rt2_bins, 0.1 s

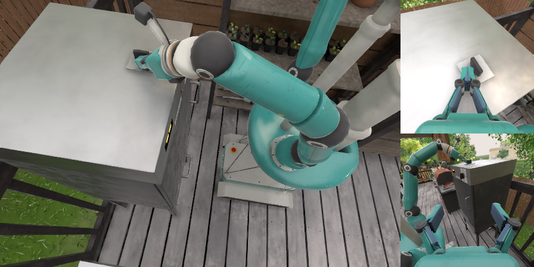R 357 -312 1205, 45 89 -7, 89 -45 -8, 96. L 610 176 1255, 72 -38 -57, -47 -88 0, 0. Camera 434 525 1627, 2 -44 -90, -99 -15 5

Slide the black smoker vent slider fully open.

0 128 128 128 128 128 128 0 128 126 128 128 128 128 255
